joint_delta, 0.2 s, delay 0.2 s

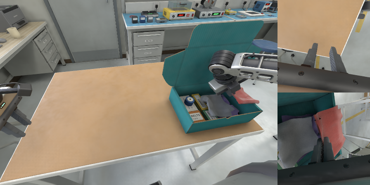R joints 72 82 -87 115 51 -105 40, 336 -504 105, -8 -64 -77, -9 -76 64, 3. L joints 106 63 -110 117 93 -82 -44, 388 266 132, 0 0 -100, -99 12 0, 30. Torso joints 393. Base. Head -17 46. Camera 117 -24 467, 67 -21 -72, -30 -96 0

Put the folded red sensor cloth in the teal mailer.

R476455491506492484557502 B500500500
